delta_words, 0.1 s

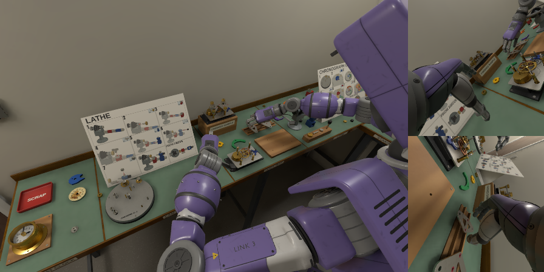R 277 667 851, -27 81 52, -94 -10 -33, 50, tips 15 14 124, 24 79 125, 6 79 125, -10 40 66. L 32 595 575, -2 89 46, -9 45 -89, 96, tips 15 12 123, 24 -105 124, 6 -106 125, -10 -40 66. Base. Camera 713, 0 67 74, 100 0 0

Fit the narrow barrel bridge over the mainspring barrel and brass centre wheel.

R down 3 near 1 tipaway 0 close 1t500500500i500500500m500500500r500500500 L right 0 tipaway 0t500500500i500500500m499500500r500500500 B500500500
